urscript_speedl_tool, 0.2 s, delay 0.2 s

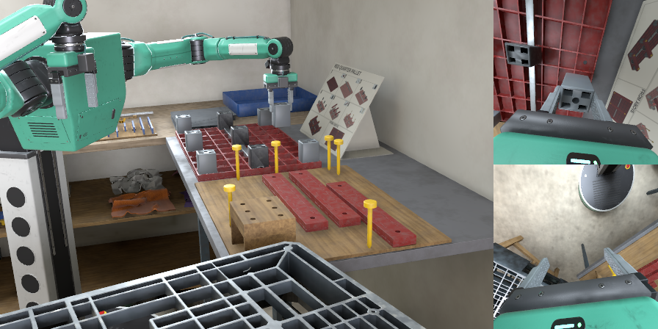R -372 239 1241, 0 100 0, 29 0 96, 110. L 102 425 2033, -1 100 0, 98 1 21, 56. Base. Camera 576, -1 29 96, 100 4 0

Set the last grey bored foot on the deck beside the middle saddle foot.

speedl(in_tool([-0.001, 0.002, 0.000, 0.00, 0.00, 0.00]), a=5) # right
rq_move(0) # right
speedl(in_tool([0.032, 0.022, 0.092, 0.00, 0.00, 0.00]), a=5) # left
rq_move(149) # left
set_base([0.000, 0.000, 0.00])
